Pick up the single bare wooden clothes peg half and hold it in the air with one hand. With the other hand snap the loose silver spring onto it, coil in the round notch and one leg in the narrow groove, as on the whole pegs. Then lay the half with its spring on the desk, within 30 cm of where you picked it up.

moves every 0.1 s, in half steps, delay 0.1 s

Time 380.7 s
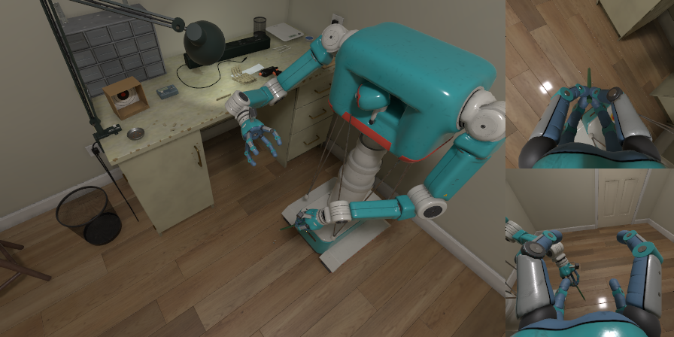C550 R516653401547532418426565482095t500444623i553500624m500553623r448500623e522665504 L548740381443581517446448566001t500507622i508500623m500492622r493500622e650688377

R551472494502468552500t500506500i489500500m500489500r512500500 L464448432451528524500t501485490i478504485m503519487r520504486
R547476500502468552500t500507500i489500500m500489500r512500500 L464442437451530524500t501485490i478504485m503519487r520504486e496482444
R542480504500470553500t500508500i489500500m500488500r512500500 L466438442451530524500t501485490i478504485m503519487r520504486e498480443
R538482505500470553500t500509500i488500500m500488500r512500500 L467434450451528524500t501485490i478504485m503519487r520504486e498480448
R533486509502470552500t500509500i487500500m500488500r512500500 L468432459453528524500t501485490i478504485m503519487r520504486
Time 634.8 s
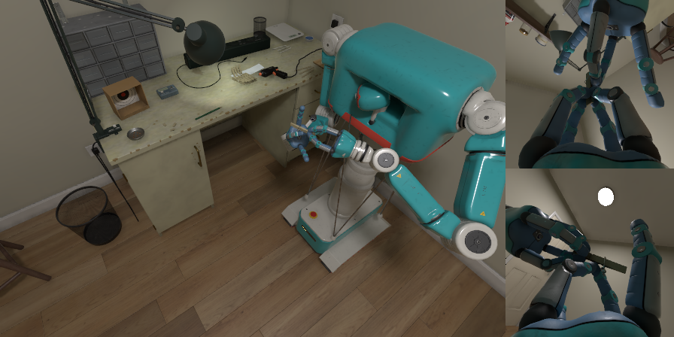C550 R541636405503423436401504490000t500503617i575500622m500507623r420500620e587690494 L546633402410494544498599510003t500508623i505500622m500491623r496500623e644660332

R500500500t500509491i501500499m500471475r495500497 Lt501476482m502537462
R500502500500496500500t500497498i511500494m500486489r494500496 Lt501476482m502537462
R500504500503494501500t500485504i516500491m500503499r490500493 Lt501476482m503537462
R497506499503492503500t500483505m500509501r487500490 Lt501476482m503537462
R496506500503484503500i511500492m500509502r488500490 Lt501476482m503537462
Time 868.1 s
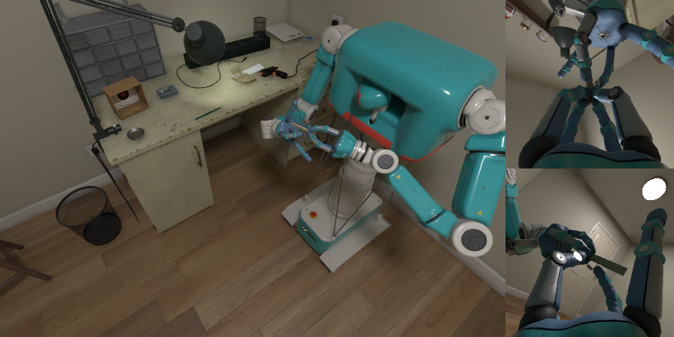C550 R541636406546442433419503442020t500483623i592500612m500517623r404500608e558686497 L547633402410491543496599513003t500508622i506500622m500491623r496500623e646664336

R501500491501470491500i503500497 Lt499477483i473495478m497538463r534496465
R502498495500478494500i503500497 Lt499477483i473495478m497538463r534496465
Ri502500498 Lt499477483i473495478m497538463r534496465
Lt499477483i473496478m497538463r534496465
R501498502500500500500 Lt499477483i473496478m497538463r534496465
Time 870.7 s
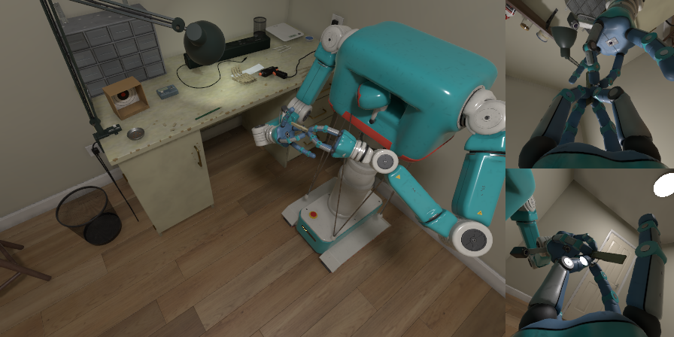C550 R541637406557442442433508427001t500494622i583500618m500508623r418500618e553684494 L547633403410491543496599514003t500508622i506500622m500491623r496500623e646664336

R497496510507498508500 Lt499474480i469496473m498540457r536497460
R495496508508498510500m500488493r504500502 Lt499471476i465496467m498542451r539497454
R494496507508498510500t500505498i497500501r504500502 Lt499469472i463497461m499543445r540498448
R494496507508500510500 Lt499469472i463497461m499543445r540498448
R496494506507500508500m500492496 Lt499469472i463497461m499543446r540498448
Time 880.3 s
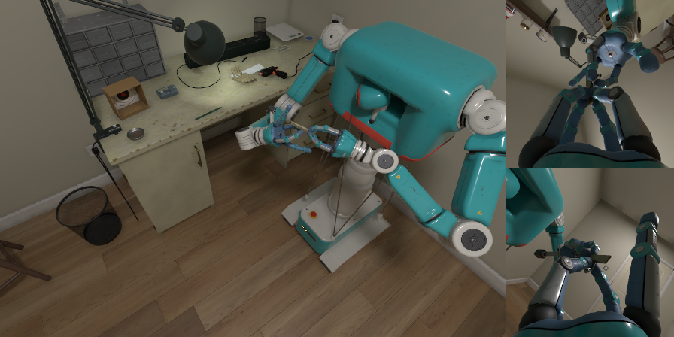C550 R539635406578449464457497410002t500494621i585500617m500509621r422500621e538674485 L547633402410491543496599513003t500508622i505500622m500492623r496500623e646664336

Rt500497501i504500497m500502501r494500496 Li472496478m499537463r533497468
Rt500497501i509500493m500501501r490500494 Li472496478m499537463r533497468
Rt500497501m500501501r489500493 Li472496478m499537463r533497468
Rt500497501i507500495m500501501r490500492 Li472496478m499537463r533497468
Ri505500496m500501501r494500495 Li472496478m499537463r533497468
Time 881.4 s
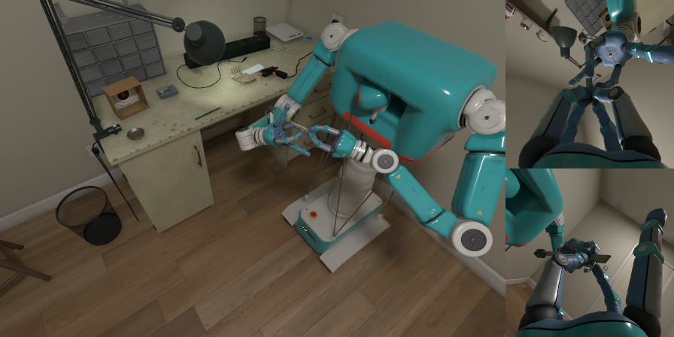C550 R538635406578449464457497410014t500487623i591500613m500514623r409500613e538673484 L547633403410491543496599513003t500508622i505500622m500492623r496500623e646664336

R490512508r498500498 Li472496478m499537463r533497469
R489516510i504500496 Li472496478m499537463r533497469
R487518511r496500497 Li472496478m499537463r533497469
R493512509 Li472496478m499537463r533497469
Li472496478r533497469
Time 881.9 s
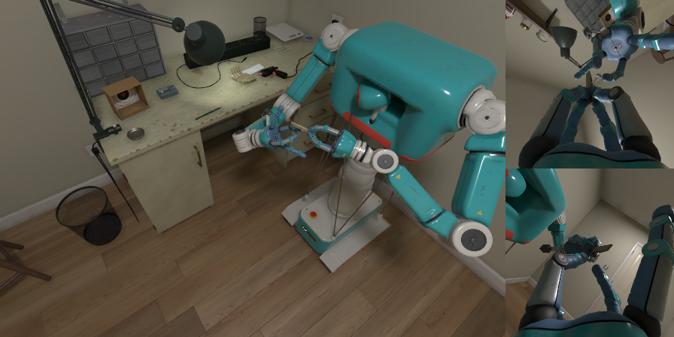C550 R535640408578449464457497410014t500487623i595500609m500514623r408500613e537673486 L546633403410491543496599513003t500508622i505500622m500492623r496500623e646664336

R501498502r497500497 Li472496478r533497469
Rr497500497 Li472496478r533497469
Rt500502500m500497500 Li472496478r533497469
Rt500504500m500495500 Li472496478r533497469
Rt500504500m500495500 Li472496478r533497469
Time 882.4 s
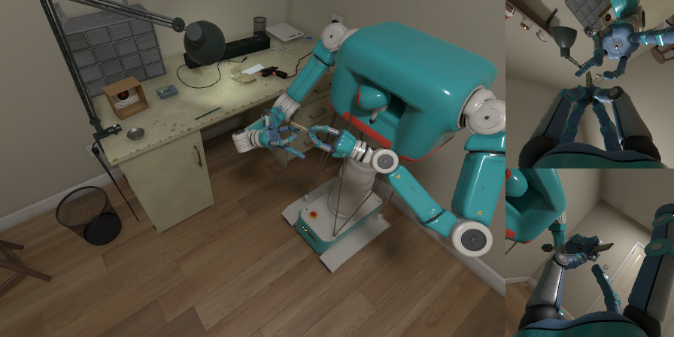C550 R535640409578449464457497410012t500487623i596500608m500513623r407500612e537673486 L546633403410491543496599513003t500508622i505500622m500492623r496500623e646664336

Rt500504501m500494500 Li472496478r533497469
Rt500504500m500494499 Li472496478r533497469
Rt500505500m500494500 Li472496478r533497469
Rt500506500 Li472497478r533497469
Rt500503498i499500501m500495497r497500497 Li472497478r533497469
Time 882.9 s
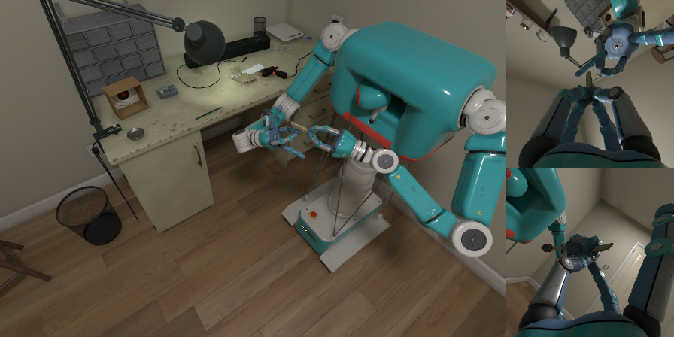C550 R535640408578449464457497410000t500494624i596500608m500505624r407500612e537673486 L547633403410491543496599513003t500508622i505500622m500492623r496500623e646664336

Rt500505497i497500502m500492495r499500499 Li472497478r533497469
Rt500505497i497500503m500492496r501500500 Li472497478r533497469
Ri496500503 Li472497478r533497469
Rr501500500 Li472497478r533497469
Ri495500504 Li472497478r533497469
Li472497478r533497469
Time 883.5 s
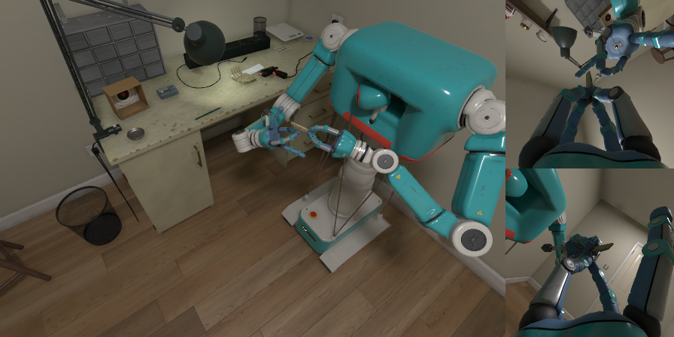C550 R535640408578449464457497410000t500495623i591500612m500504624r412500615e537673486 L547633403410491543496599513003t500508622i505500622m500492623r496500623e646664336

Rt500504498 Li472497478r533497469
Ri496500503 Li472497478r533497469
Ri497500502m500494496 Li472497478r533497469
Li472497478r533497469
R501496497 Li472497478r533497469
R500494496 Li472497478r533497469
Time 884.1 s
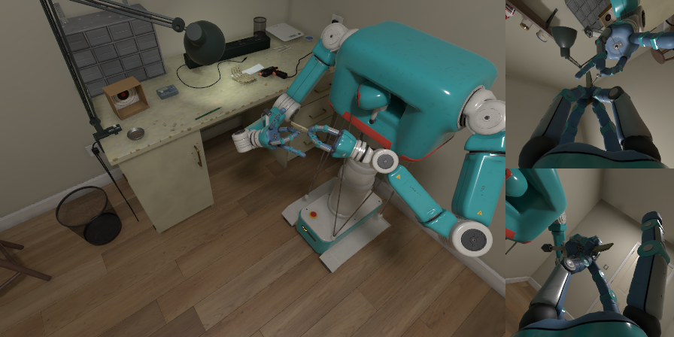C550 R535640408578449464457497410000t500495624i586500616m500504623r413500616e537673486 L547633403410491543496599513003t500508622i505500622m500492623r496500623e646664336

R503492497t500503497 Li472497478r533497469
R504492499m500495497 Li472497478r533497469
R504492499 Li472497478r533497469
R502492499t500503498 Li472497478r533497469
R502492499 Li472497478r533497469
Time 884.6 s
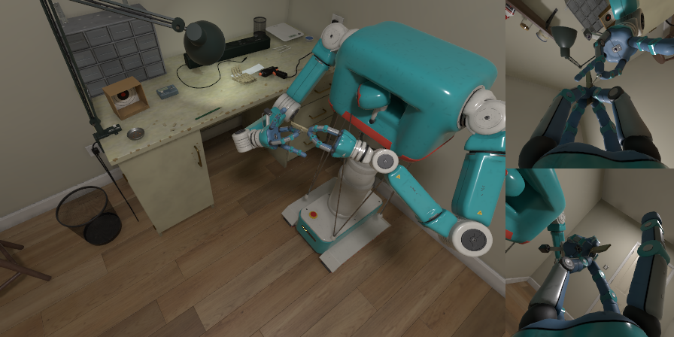C550 R536638407578449464457497410000t500495622i586500616m500503622r413500616e537673485 L547633403410491543496599513003t500508622i505500622m500492623r496500623e646664336

R503492501 Li472497478r533497469
R504492500t500503499m500496498 Li472497477r533497469
R504492499 Lt500474479i470497475m500538460r534497466
R504492499m500495498 Lt500471475i467497469m500540454r537498460
Rt500503499 Li466497468m500541453r537498459
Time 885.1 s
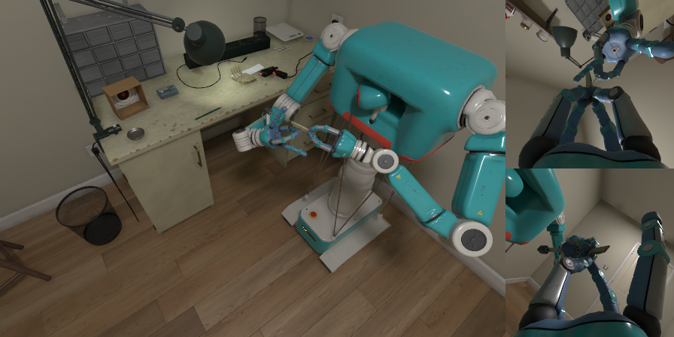C550 R536637407578449464457497410000t500495622i586500616m500503623r413500616e537673485 L547633402410491543496599514003t500508622i505500622m500492623r496500623e646664336

Rt500504499 Lt500475481i472497478m500537463r532497469
Li472497478r532497469
Li472497478r532497469
Li472497478r532497470
Rt500504498m500494497 Li472497478r532497470
R501500504 Li472497478r532497470
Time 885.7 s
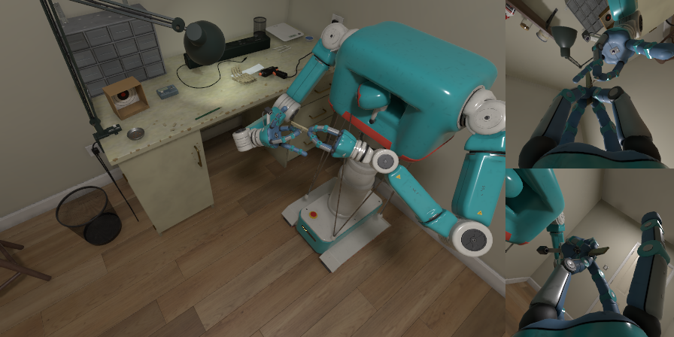C550 R536637407578449464457497410000t500496623i586500616m500503623r413500616e537673485 L547633402410491543496599514003t500508622i505500622m500492623r496500623e646664336

R499506509 Li472497478r532497470
R502504512 Li472497478r532497470
R507500512 Li472497478r532497470
R507494506 Li472497478r532497470
R504492499 Li472497478r532497470
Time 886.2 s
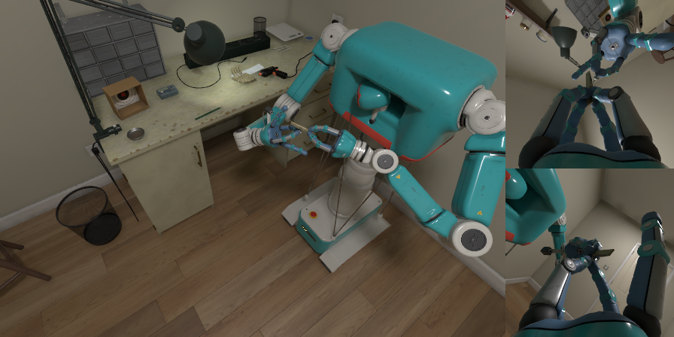C550 R537638409578449464457497410000t500495624i586500616m500504624r413500616e538674486 L547633403410491543496599513003t500508622i505500622m500492623r496500623e646664336

R502492495t500505497m500493496 Li472497478r532497470
R502492495 Li472497478r532497470
R500492496m500494497 Li472497478r532497470
R499492496t500505497 Lt500472477i468497472m500539457r535498464
R499494496m500495497 Li468497471m500540456r536498463
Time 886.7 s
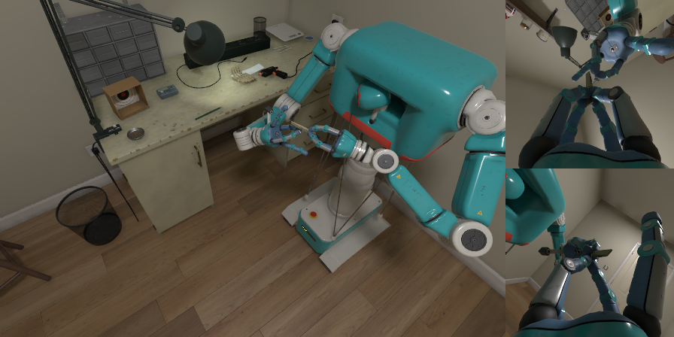C550 R536637408578449464457497410000t500494624i586500616m500503623r413500616e538674486 L547633402410491542496599514003t500508622i505500622m500492623r496500623e646664336

R499496496t500504497 Li468497472m500539457r535498464
R498496494 Li468497471m500540456r536498463
R498496494m500496497 Lt500475481i472497478m500537463r532497470
R499496498 Li472497478r532497470
Rt500504498 Li472497478r532497470
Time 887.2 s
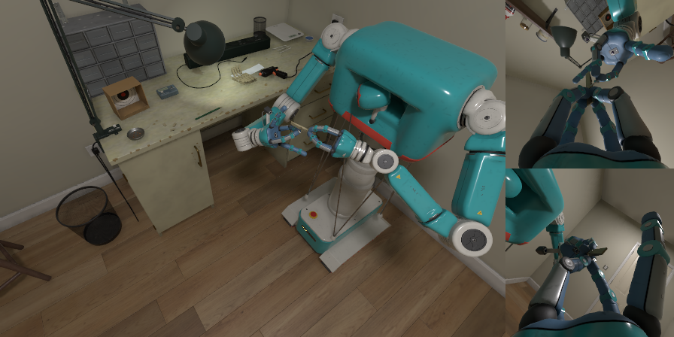C550 R535636407578449464457497410000t500494623i586500616m500503622r413500616e537673484 L547633402410491542496599513003t500508622i505500622m500492623r496500623e646664336

Li472497478r532497470
Rm500497498 Li472497477r532497470
Li472497477r532497470
Li472497478r532497470
Rt500503498 Li472497478r532497470
R502496499 Li472497478r532497470
R499492498 Li472497477r532497470
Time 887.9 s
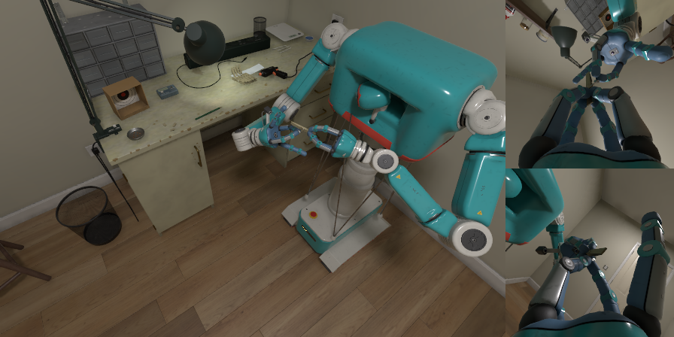C550 R535636407578449464457497410000t500494623i586500616m500503622r413500616e537673484 L547633402410491542496599514003t500508622i505500622m500492623r496500623e646664336

R499490496 Li472497477r532497470
R499490496m500498499 Lt500474480i471497476m501538462r533497469
R499490496t500503498 Lt500471476i467497470m500540455r536498462
R499492496m500497498 Lt500473479i470497475m501538460r534498467
R499492496 Lt500475481i472497478m501537463r532497470
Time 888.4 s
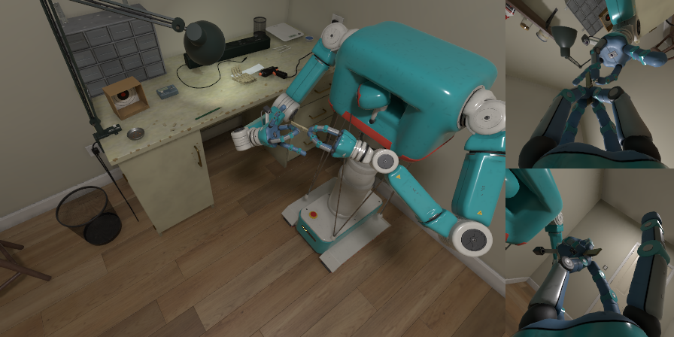C550 R535635406578449464457497410000t500494623i586500616m500504622r413500616e536671483 L547633402410491542496599514003t500508622i505500622m500492623r496500623e646664336

R499492496 Li472497478m501537463r532497470
R499492498 Lt500474480i471497476m501538462r533498469
Lt500471476i467498470m501540455r536498462
R502494499 Lt500469472i464498464m500541449r539498456
Lt500467469i463498460m500542445r540498452
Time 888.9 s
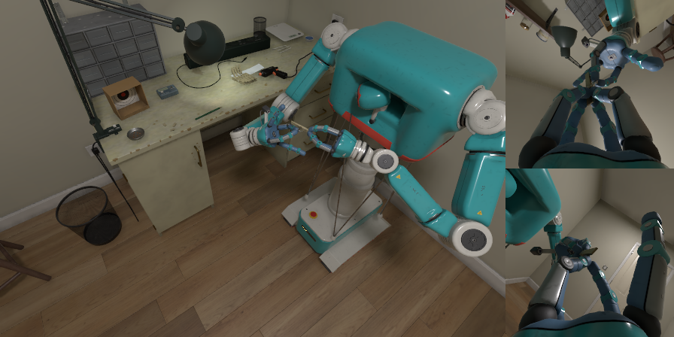C550 R534634405578449464457497410000t500494622i586500616m500504622r413500616e535671482 L547633402410491542496599514003t500508622i505500622m500492623r496500623e646664336

Li463498461r540498452
Li463498461m500542446r540498452
Li463498461r540498452
R503498497 Li463498461r540498452
R502496495 Li463498461r540498452
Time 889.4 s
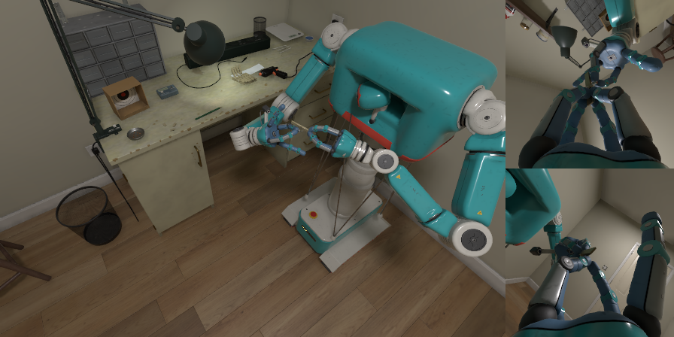C550 R534634405578449464457497410000t500494622i586500616m500504622r413500616e535671482 L547633402410491542496599514003t500508622i505500622m500492623r496500623e646664336

R502492495 Li463498461r540498452
R501492497 Li463498461r540499452
R501492497m500496498 Li463498461r540499452
R501492497t500503498 Li463498461r540499452
R501492497i499500501r497500498 Li463498461r540499452
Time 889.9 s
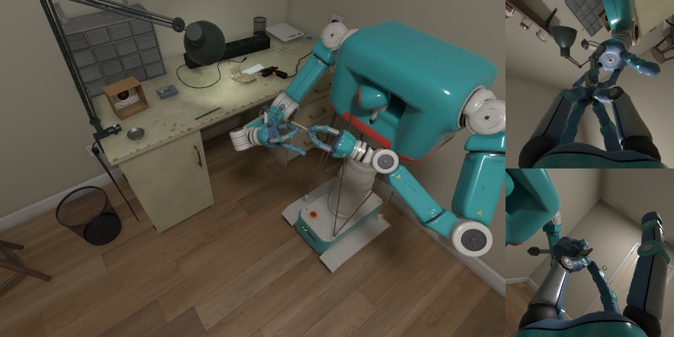C550 R534633404578449464457497410000t500493623i586500616m500504622r413500616e535670481 L547633402410491542496599513003t500508622i505500622m500492623r496500623e646664336

Li463498461r540499452
Li463498461r540499452
Ri499500501 Li463498461r540499451
Ri499500500 Li463498462r540499452
R502496499i500500499 Li463498462r540499452
Ri501500499 Li463498462r540499452
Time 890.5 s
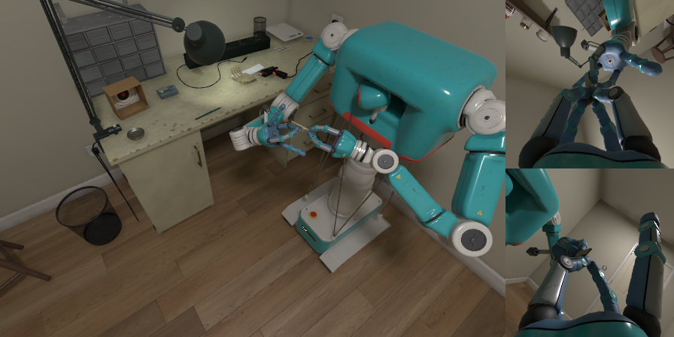C550 R534632404578449464457497410000t500493622i584500617m500503622r410500614e535670481 L547633402410491542496599514003t500508622i505500622m500492622r496500623e646664336

R500496500i501500500 Li463498461r540499451
R499496503t500504498i500500501 Li463498462r540499452
R497496503 Li463498462r540499452
R497498503i501500499 Li463498462r540499452
R495502504t500503499i504500497m500497499 Lt500468471i464498464m501542449r539499454
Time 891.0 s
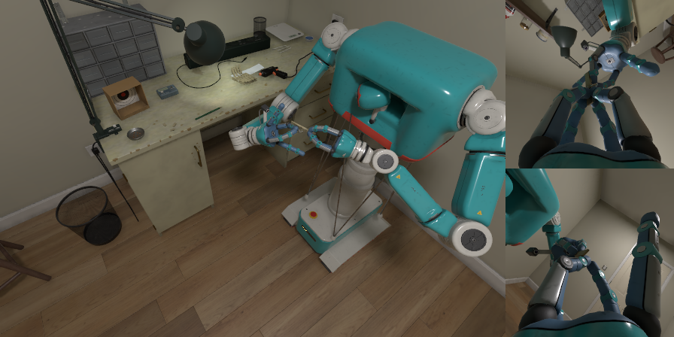C550 R533632404578449464457497410000t500493622i586500617m500503622r410500614e535670481 L547633402410491542496599514003t500508622i505500622m500492623r496500623e646664336

R498510505 Lt500472477i469498473m501539459r535498464
R504516505 Lt500475480i473498478m501536464r532498470
R510516505i504500497m500497498r499500499 Li473498478m501537464r532498470
R513514501 Li473498478m501537464r532498470
R511508500 Li472498478m501537464r532498470
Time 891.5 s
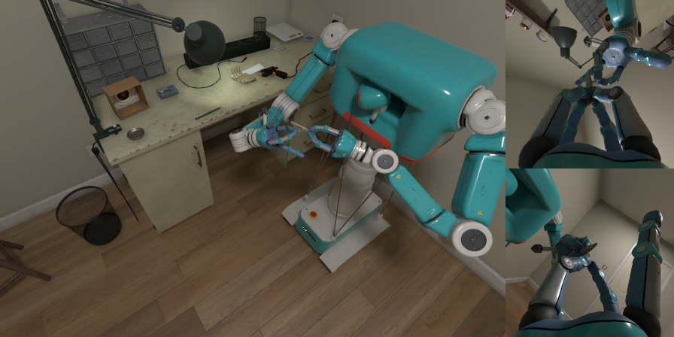C550 R534636405578449464457497410000t500493623i589500615m500504622r411500615e536671482 L547633403410491543496599514003t500508622i505500622m500492623r496500623e646664336

Li472498478m501537464r532498470
Li472498478m501537464r532498470
Li472498478m501537464r532498470
Li472498478m501537464r532498470
Li472498478m501537464r532498470
Li472498478m501537464r532498470
R504498499 Li472498478m501537464r532498470
R506496500 Li472498478m501537464r532498470
R506494500 Li472498478m501537464r532498470
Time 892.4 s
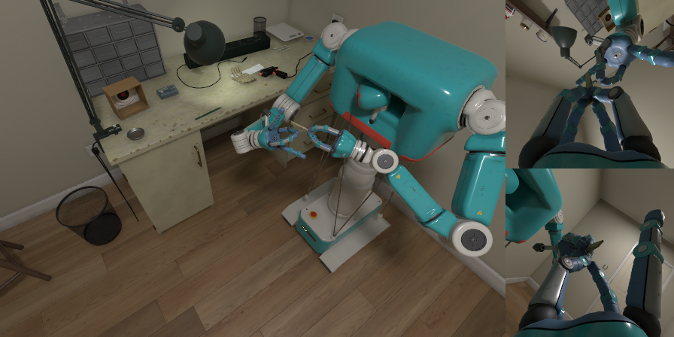C550 R535637405578449464457497410000t500493623i589500614m500504622r412500615e537671482 L546633402410491543496599513003t500508622i505500622m500492623r496500623e646664336

R503492501 Li472498477m501537464r532498470
R500492500 Li472498477m501537464r532498470
R500490500 Li472498477m501536464r532498470
R500490500 Li472498478m501536464r532498470
R498490501 Lt501474480i472498478m501536464r532498470
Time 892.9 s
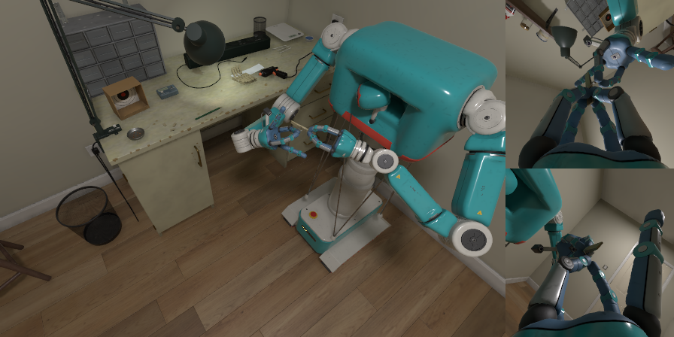C550 R535635404578449464457497410000t500494623i589500614m500504622r412500615e536671482 L546633403410491543496599514003t500509622i505500622m500492623r496500623e646664336

R498490501 Lt501474480i472498477m501536464r532498470
R498490501 Lt501474480i472498477m501536464r532498470
Rt500503498m500496498 Lt501474480i472498477m501536464r532498470
Rm500497498 Lt501474480i472498477m501536464r532498470
Ri501500499m500496498r498500498 Lt501471476i468498472m501539458r535498464
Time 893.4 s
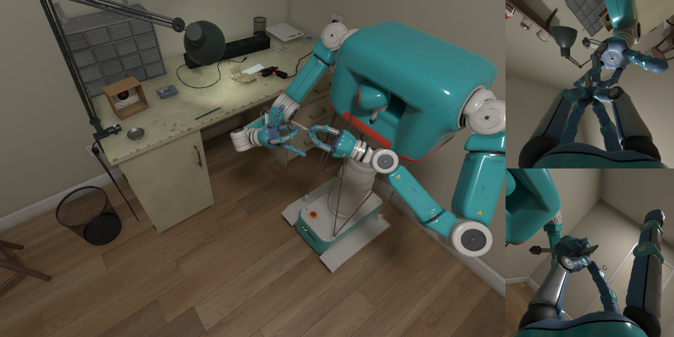C550 R534634404578449464457497410000t500494622i589500615m500504622r412500616e536671482 L546633403410491543496599514003t500508622i505500622m500492623r496500623e646664336

Rm500497498 Lt501474479i472498477m501536464r532498470
Lt501474480i472498478m501536465r532498471
R501502504 Lt501474480i472498478m501536465r532498471
R502508506r496500497 Li472498477m501536464r532498470
R506506511t500502499 Lt501474480i472498477m501536464r532498470
R513502517e503510520 Li472498477m501536464r532498470
R512498515 Li472498477m501536464r532498470
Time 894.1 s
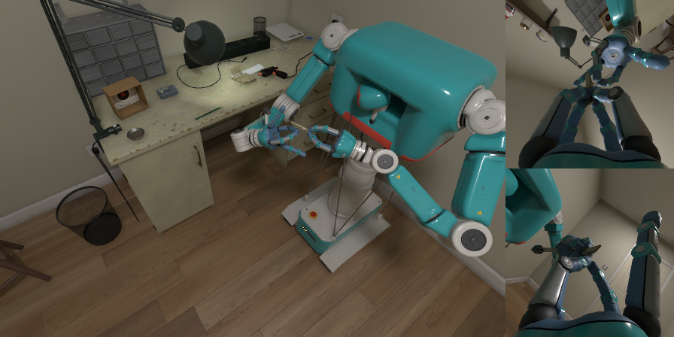C550 R535635405578449464457497410000t500494622i587500616m500504622r413500616e536672483 L546633402410491542496599514003t500508622i505500622m500492623r496500623e646664336

Li472498477m501536464r532498470
Li472498477m502536464r532498470
Li472498477m502536464r532499470
R501498502i504500497r497500498 Li472498477m502536464r532499470
Rt500499500m500500499r497500497 Li472498477m502536464r532499470
Rt500492501i506500495m500509501r497500497 Li472498477m502536464r532499470
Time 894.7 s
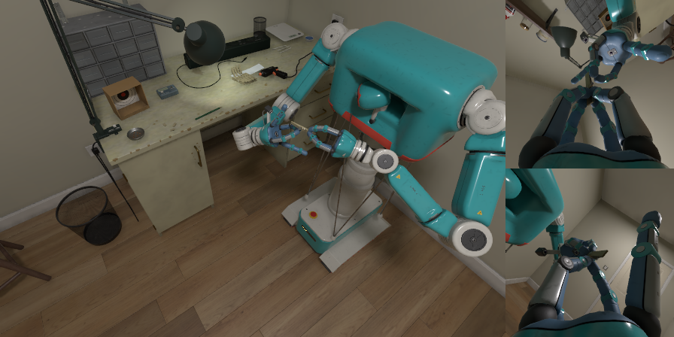C550 R536636407578449464457497410000t500494622i588500615m500504622r411500615e537673485 L547633403410491543496599513003t500508622i505500622m500492623r496500623e646664336

Rt500487501i506500495m500516502r495500496 Li472498477m502536464r532499470
Rt500488501i506500495m500515502r494500495 Li472498477m502536464r532499470
Rt500493500i506500495m500510501r495500496 Li472498477m502536464r532499470
Ri503500497m500504500 Li472499477m502536464r532499470
Ri502500498r498500498 Li472499477m502536464r532499470
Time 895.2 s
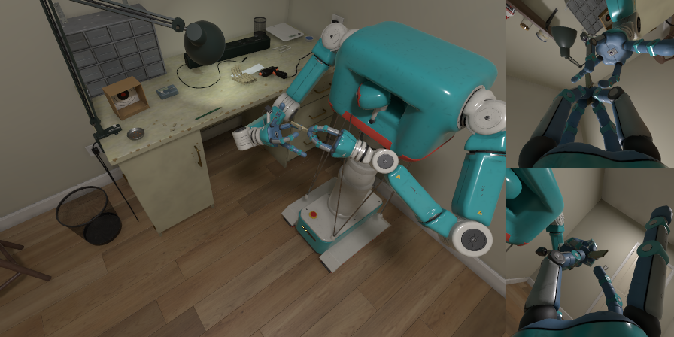C550 R536636407578449464457497410024t500481623i595500610m500518623r405500610e537673485 L547633403410491543496599513003t500508622i505500622m500492623r496500623e646664336

Rt500501500 Li472499477m502536464r532499470
Rm500499500 Li472499477m502536464r532499470
Li472499477m502536464r532499470
Li472499477m502536464r532499470
Rt500501500m500499500 Li472499477m502536464r532499470
R502494499 Li472499477m502536464r532499470
R502488499 Lt501474479i472499477m502536464r532499470
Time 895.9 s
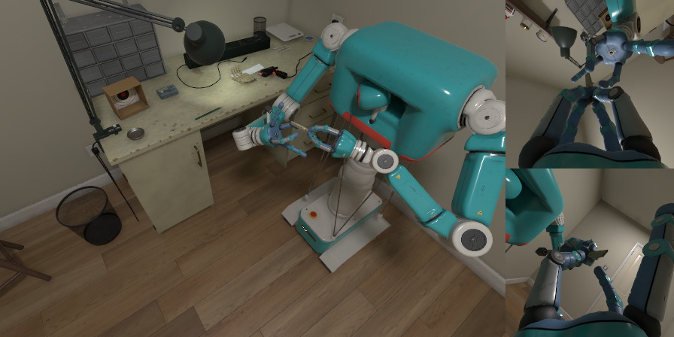C550 R536636407578449464457497410023t500482623i596500608m500518623r405500610e537673485 L547633403410491543496599513003t500508622i505500622m500492623r496500623e646664336

R500484500 Lt501474479i472499477m502536464r532499470
R500484500 Lt501474479i472499477m502536464r532499470
R500484500 Lt501474480i472499478m502536465r532499471
R502486499 Lt501474480i472499478m502536465r532499471
R502490499 Lt501474479i472499477m502536464r532499470
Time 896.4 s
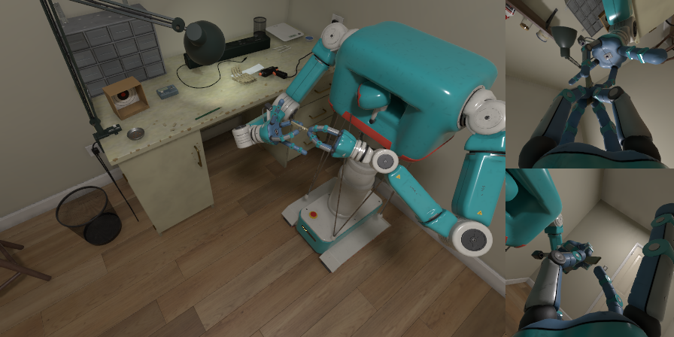C550 R536632407578449464457497410022t500482623i596500608m500518623r405500610e536672484 L547633403410491543496599513003t500508622i505500622m500492623r496500623e646664336

Lt501474479i472499477m502536464r532499470
R501496502 Lt501474479i472499477m502536464r532499470
Lt501474480i472499478m502536465r532499471
Lt501474480i472499478m502536465r532499471
Lt501474479i472499477m502536464r532499470
Rt500502500m500497500r499500499 Lt501474479i472499477m502536464r532499470
R503498501t500505500m500495500 Lt501474479i472499477m502536464r532499470
Rm500495500 Lt501474480i472499478m502536465r532499471
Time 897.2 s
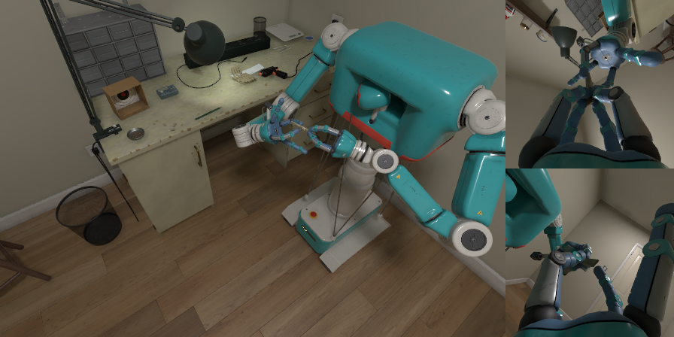C550 R536632407578449464457497410020t500483623i596500608m500517623r405500610e536672484 L547633403410491543496599513003t500508622i505500622m500492623r496500623e646664336

Rt500505500m500495500 Lt501474480i472499477m502536465r532499471
Rt500505500m500495500r498500498 Lt501474480i472499477m502536465r532499471
Rt500505500m500495500 Lt501474480i472499477m502536465r532499471
Rt500505500m500494500 Lt501474479i472499477m502536464
Rt500503498i499500501m500494497r498500498 Lt501474480i472499477m502536465r532499471
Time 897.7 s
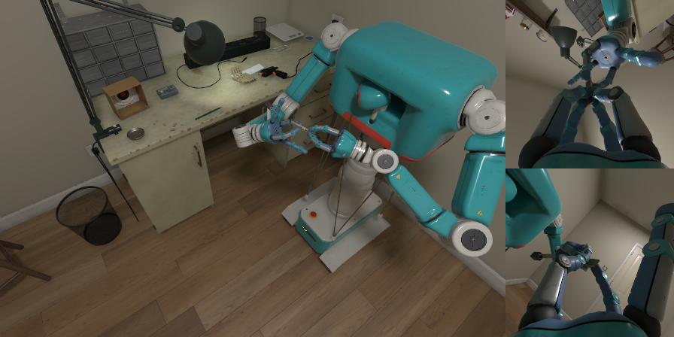C550 R536632407578449464457497410009t500490624i596500608m500512624r406500611e536672484 L547633403410491543496599513003t500509622i505500622m500492623r496500623e646664336

Rt500507495i496500503m500488493r500500499 Lt501474480i472499477m502536465r532499471
Rt500511492i495500504m500483488r503500502 Lt501474480i472499477m502536465r532499471
Rt500512492i495500504m500483489r505500504 Lt501474480i472499477m502536465r532499471
Rt500513492i495500504r505500504 Lt501474480i472499477m502536465r532499471
Ri495500504m500485492r503500502 Lt501474480i472499477m502536465r532499471
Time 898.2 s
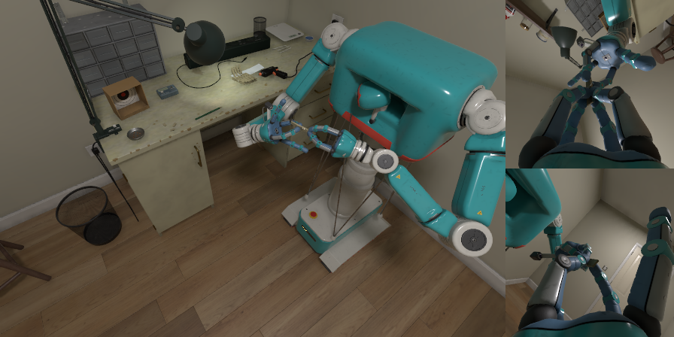C550 R536632407578449464457497410005t500490623i591500613m500508622r413500616e536672484 L547633403410491543496599513003t500508622i505500622m500492623r496500623e646664336

Ri494500504r502500501 Lt501474480i472499477m502536465r532499471
Ri494500504 Lt501474480i472499477m502536465r532499471
Ri494500504m500485491r503500502 Lt501474480i472499477m502536465
Ri494500503r505500503 Lt501474480i472499477m502536465
Ri494500503 Lt501474480m502536465
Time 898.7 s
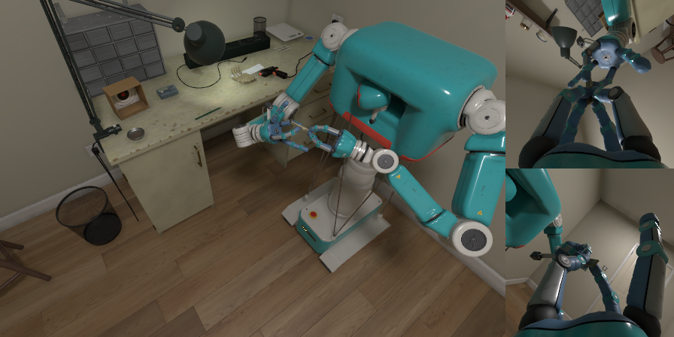C550 R536632407578449464456497410005t500490623i583500618m500508622r416500618e536672484 L547633403410491543496599513003t500508622i505500622m500492623r496500623e646664336

Ri494500503r502500501 Lt501474480m502536465
Ri495500503r502500501 Lt501474480m502536465
Ri496500502r502500501 Lt501474480m502536465
Rt500513492 Lt501474480m502536465
Rr502500501 Lt501474480m502536465
Lt501474480m502536465
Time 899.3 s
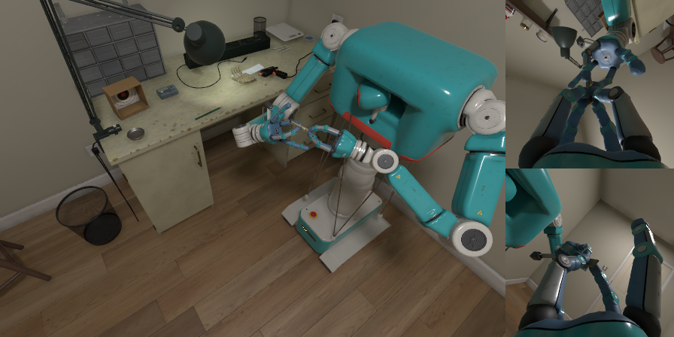C550 R536632407578449464456497410005t500490623i575500622m500508622r421500621e536672485 L547633403410491543496599513003t500508622i505500622m500492623r496500623e646664336

Lt501474480m502536465
Rr501500500 Lt501474480m502536465
Lt501474479m502536464
Rr501500500 Lt501474479m502536464
Rr503500501 Lt501474479m502536464
Rt500514492m500486492 Lt501474479m502536464
Rr502500501 Lt501474479m502536464
Lt501474479i471500476m502536464
Lt501474479m502536464
Lt501474479m502536464
Lt501474479m502536464
Lt501474479m502536464
Lt501474479m502536464
Lt501474479m502536464
Lt501474479m502536465
Lt501474479m502536465
Lt501474479m502536465
Lt501474479m502536465
Lt501474479m502536465
Lt501474479m502536465
Lt501474479m503536465
Rm500486492 Lt501474480m503536465
Lt501474480m503536465
Lt501474480m503536465
Lt501474480m503536465
Lt501474479m503536465
Lt501474479m503536465r531500472
Lt501474479m503536465
Lt501474480m503536465
Lt501474480m503536465
Lt501474479m503536465
Lt501474479m503536465
Lt501474479m503536465
Lt501474479m503536465
Lt501474479m503536465
Rt500514491m500487492 Lt501474479m503536465
Lt501474479m503536465
Lt501474479m503536465
Lt501474479m503536465
Lt501474479m503536465
Rm500486493 Lt501474479m503536465
Lt501474479m503536465
Lt501474479m503536465
Lt501474479m503536465
Rm500486492 Lt501474479m503536465
Lt501474479i471501475m503536465
Lt501474479m503536465
Lt501474479m503536465
Lt501474479m503536465
Lt501474479i471501475m503536465
Lt501474479i471501475m503536465r531501472
Lt501474479i471501475m503536465r531501472
Lt501474479i471501475m503536465r531501472
Lt501474479i471501475m503536465r531501472
Lt501474479i471501475m503536465r531501472
Lt501474479i471501475m503536465r531501472
Lt501474479i471501475m503536465r531501472
Lt501474479i471501475m503536465r531501472
Lt501474479i471501475m503536465r531501472
Lt501474479i471501475m503536465r531501472
Lt501474479i471501475m503536465r531501472
Rm500487493 Lt501474479i471501475m503536465r531501472
Lt501474479i471501475m503536465r531501472
Lt501474479i470501475m503536465r531501472
Lt501474479i470501475m503536465r531501472
Lt501474479i470501475m503536465r531501472
Lt501474479i470501475m503536465r531501472
Lt501474479i470501475m503536465r531501472
Lt501474479i470501475m503536465r531501472
Lt501474479i470501475m503536466r531501473
Lt501474479i470501475m503536466r531501473
Lt501474479i470501475m503536466r531501473
Lt501474479i470501475m503536466r531501473
Lt501474479i470501475m503536466r531501473
Lt501473479i470501475m503536466r531501473
Lt501473479i470501475m503536466r531501473
Lt501473479i470501475m503536466r531501473
Lt501473479i470501475m503536466r531501473
Lt501473479i470501475m503536466r531501473
Lt501473479i470501475m503536466r531501473
Lt501473479i470501475m503536466r531501473
Lt501473479i470501475m503536466r531501473
Rt500514491 Lt501473479i470501475m503536466r531501473
Lt501473479i470501475m503536466r531501473
Lt501473479i470501475m503536466r531501473
Lt501473479i470501475m503536466r531501473
Lt501473479i470501475m503536466r531501473
Lt501473479i470501475m503536466r531501473
Lt501473479i470501475m503536466r531501473
Lt501473479i470501475m503536466r531501473
Lt501473479i470501475m503536466r531501473
Lt501473479i470501475m503536466r531501473
Lt501473479i470501475m503536466r531501473
Lt501473479i470501475m503536466r531501473
Lt501473479i470501475m503536466r531501473
Lt501473479i470501475m503536466r531501473
Lt501473479i470501475m503536466r531501473
Lt501473479i470501475m503536466r531501473
Lt501473479i470501475m503536466r531501473
Lt501473479i470501475m503536466r531501473
Lt501473479i470501475m503536466r531501473
Lt501473479i470501475m503536466r531501473
Lt501473479i470501475m503536466r531501473
Lt501473478i470501474m503536466r531501473
Lt501473478i470501474m503536466r531501473
Lt501473478i470501474m503536466r531501473
Lt501473478i470501474m503536466r531501473
Lt501473478i470502474m503536466r531502473
Lt501473478i470502474m503536466r531502473
Lt501473478i470502474m503536466r531502473
Lt501473478i470502474m503536466r531502473
Lt501473478i470502474m503536466r531502473
Lt501473478i470502474m503536466r531502473
Lt501473478i470502474m503536466r531502473
Lt501473478i470502474m503536466r531502473
Lt501473478i470502474m503536466r531502473
Lt501473478i470502474m503536466r531502473
Lt501473478i470502474m503536466r531502473
Lt501473478i470502474m503536466r531502473
Lt501473478i470502474m503536466r531502473
Lt501473478i470502474m503536466r531502473
Lt501473478i470502474m503536466r531502473
Lt501473478i470502474m503536466r531502473
Rm500488494 Lt501473478i470502474m503536466r531502473
Lt501473478i470502474m503536466r531502473
Lt501473478i470502474m503536466r531502473
Rm500487493 Lt501473478i470502474m503536466r531502473
Lt501473478i470502474m503536466r530502473
Lt501473478i470502474m503536466r530502473
Lt501473478i470502474m503536466r530502473
Lt501473478i470502474m503536466r530502473
Lt501473478i470502474m503536466r530502473
Lt501473478i470502474m503536466r530502473
Lt502473478i470502474m503536466r530502473
Lt502473478i470502474m503536466r530502473
Lt502473478i470502474m503536466r530502473
Lt502473478i470502474m503536466r530502473
Lt502473478i470502474m503536466r530502473
Lt502473478i470502473m503536466r530502473
Lt502473478i470502473m503536466r530502473
Lt502473478i470502473m503536466r530502473
Lt502473478i470502474m503536466r530502473
Lt502473478i470502474m503536466r530502473
Lt502473478i470502474m503536466r530502473
Lt502473478i470502474m503536466r530502473
Lt502473478i470502474m503536466r530502473
Lt502473478i470502474m503536466r530502473
Lt502473478i470502474m503536466r530502473
Lt502473478i470502474m503536466r530502473
Lt502473478i470502474m503536466r530502473
Lt502473478i470502474m503536466r530502473
Lt502473478i470502474m503535466r530502473
Lt502473478i470502474m503535466r530502473
Lt502473478i470502474m503535466r530502473
Lt502473478i470502474m503536466r530502473
Lt502473478i470502474m503536466r530502473
Lt502473478i470502474m503536466r530502473
Lt502473478i470502474m503536466r530502473
Lt502473478i470502474m503535466r530502473
Lt502473478i470502474m503535466r530502473
Lt502473478i470502474m503535466r530502473
Lt502473478i470502474m503535467r530502473
Lt502473478i470502474m503535467r530502473
Lt502473478i470502474m503535467r530502473
Lt502473478i470502474m503535467r530502473
Lt502473478i470502474m503535467r530502473
Lt502473478i470502474m503535467r530502473
Lt502473478i470502474m503535467r530502473
Lt502473478i470502474m503535467r530502473
Lt502473478i470502474m503535467r530502473
Lt502473478i470502474m503535467r530502473
Lt502473478i470502474m503535467r530502473
Lt502473478i470502474m503535467r530502473
Lt502473478i470502474m503535467r530502473
Lt502473478i470502474m503535467r530502473
Lt502473478i470502474m503535467r530502473
Lt502473478i470502474m503535467r530502473
Lt502473478i470502474m503535467r530502473
Lt502473478i470502474m503535467r530502473
Lt502473478i470502474m503535467r530502473
Lt502473478i470502474m503535467r530502473
Rm500488494 Lt502473478i470502474m503535467r530502473
Rt500507496m500494497 Lt502473478i470502474m503535467r530502473
Rt500499500m500500501 Lt502473478i470502474m503535467r530502473
Rt500498500m500502500 Lt502473478i470502474m503535467r530502473
